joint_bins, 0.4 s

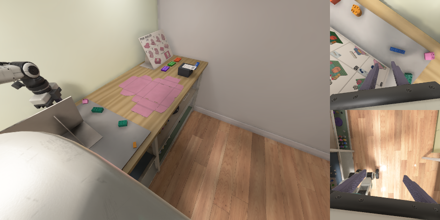R joints 115 79 -87 120 -71 111 -126, 330 -361 307, 0 0 -100, -16 -99 0, 128. L joints 67 104 -88 75 101 -72 -80, 234 710 92, 0 0 -100, 76 65 0, 44. Torso joints 392. Base. Head 30 46. Camera 139 40 563, 60 35 -72, 50 -87 0

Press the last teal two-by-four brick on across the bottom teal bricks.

128 128 128 128 128 128 128 255 128 85 142 99 117 119 117 87 128 128 128 128 128 128
